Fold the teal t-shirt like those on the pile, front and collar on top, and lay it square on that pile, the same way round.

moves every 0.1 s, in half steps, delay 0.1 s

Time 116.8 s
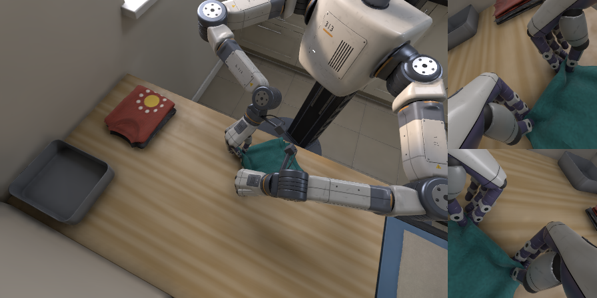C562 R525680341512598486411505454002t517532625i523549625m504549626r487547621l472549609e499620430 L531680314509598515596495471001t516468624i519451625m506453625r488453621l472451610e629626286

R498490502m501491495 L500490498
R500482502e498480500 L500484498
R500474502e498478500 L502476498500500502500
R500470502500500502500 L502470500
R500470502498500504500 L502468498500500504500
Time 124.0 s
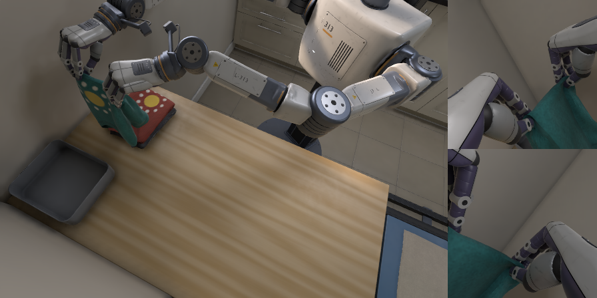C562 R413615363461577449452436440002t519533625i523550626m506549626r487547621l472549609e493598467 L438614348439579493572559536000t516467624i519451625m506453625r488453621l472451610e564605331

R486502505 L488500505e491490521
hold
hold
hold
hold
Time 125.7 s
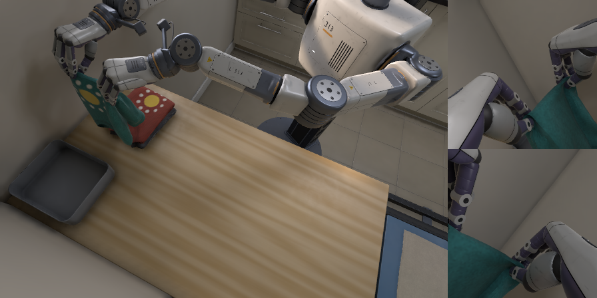C562 R410615363460576448454435440002t519533625i523550626m506549626r487547621l472549609e492602464 L435614349439579492571559537000t516467624i519451625m506453625r488453621l472451610e561603337

R487512479494500504500 L488512477498500504500
R484518475492500507500 L486516475496500506500
R486520473491500509500 L486520473496500506500
R489524479489500509500 L488524477498500506500
R491526485490500507500 L493524482498500506500
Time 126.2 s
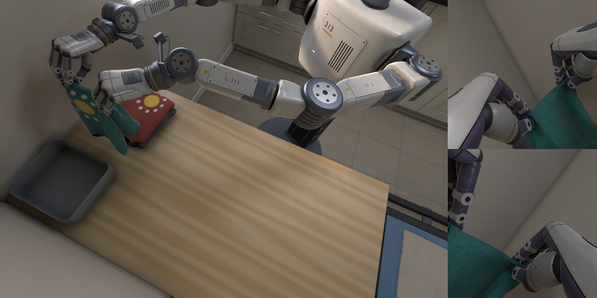C562 R406619356456569443458428445002t519533624i524551626m506549626r487547621l472549609e492610458 L432619342436576490569563536000t516467624i519451625m506453625r488453621l472451610e561606338

R491532493492502507500 L495528490496500506500
R496536494 L498534494
R498538496496500504500 L498540496498500504500
R498536496496500502500 L500538496498500504500
R500530502 L502530502
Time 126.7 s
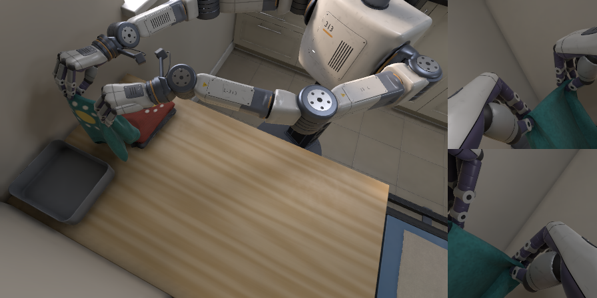C562 R405628355454565440460424448002t519533624i524551626m506549626r487547621l472549609e493621455 L431627341432573489566567534000t516467624i519451625m506453625r488453621l472451610e561613337

R503518508 L505518508
R511510519 L511510519
R516506529502500500500 L518508529
R518502537504500498500 L520506535e509502483
R520506537 L520506537e505502488
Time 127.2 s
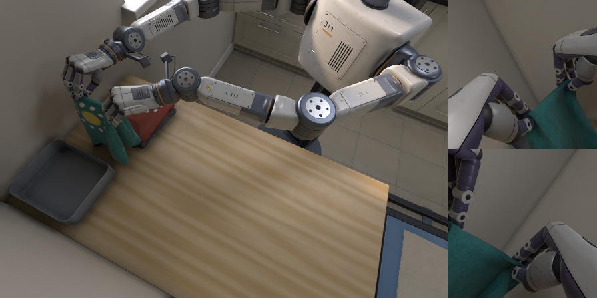C562 R408631360454566441460425448002t519533624i524551626m506549626r487547621l472549609e492617464 L434631346432573489566567534000t516467624i519451625m506453625r488453621l472451610e562615335

R520508537 L520506535e505504490
R518510535 L518510533e505506492
R516508533 L516508529
R516512533 L516510529
R516510529 L516508527
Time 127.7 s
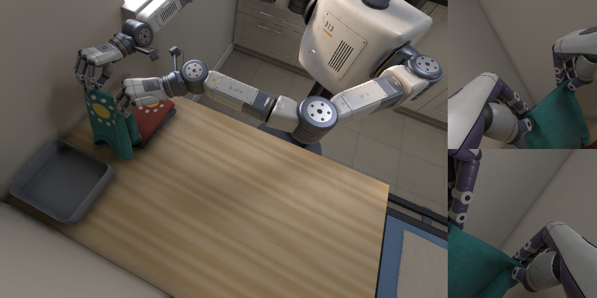C562 R412633368454566441459425448002t519533624i524551626m506549626r487547621l472549609e493606473 L438633354432573489566567534000t516467624i519451625m506453625r488453621l472451610e563616333

R514508525 L514506525
R509506519 L511504517
R507504514 L507504514
R505502508 L504504506
hold
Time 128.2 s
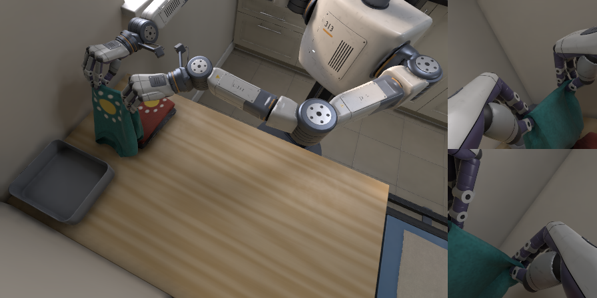C562 R415635372454566441459425447002t519533624i524551626m506549626r487547621l472549609e494604478 L440634358432573489566567534000t516467624i519451625m506453625r488453621l472451610e563618333

hold
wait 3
R500502504 L502500504498500502500
R503506510 L505504510
R507510516 L509508515
R511512519 L511510519
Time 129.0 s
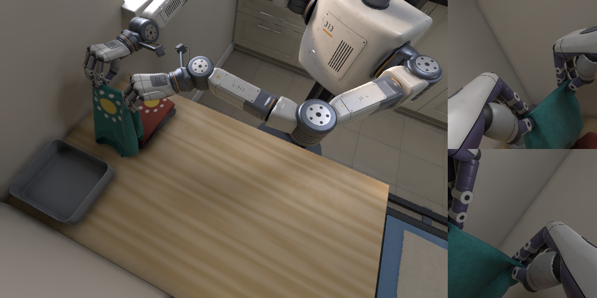C562 R415635373454567441459425447002t519533624i524551626m506549626r487547621l472549609e494604479 L441634359432572488565568534000t516467624i519451625m506453625r488453621l472451610e563618333

R514514523 L514512523500500502500
R514516527498500500500 L516516527
R514518527 L516518529498500502500
R514518527 L516520527498500502500e500508502
R514518525500500502500 L516518525
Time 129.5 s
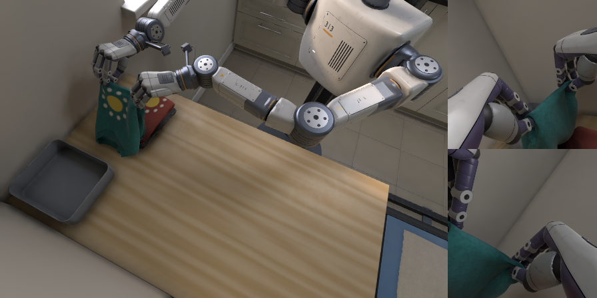C562 R419639380454566441459425448002t519533624i524551626m506549626r487547621l472549609e496605487 L445638366431571488564569533000t516467624i519451625m506453625r488453621l472451610e564622333

R516520527 L516518525500500502500
R516522525498500502500 L514520525498502502500
R514522525 L514522525
R512524525 L514524523498500502500
R512524523 L514524523
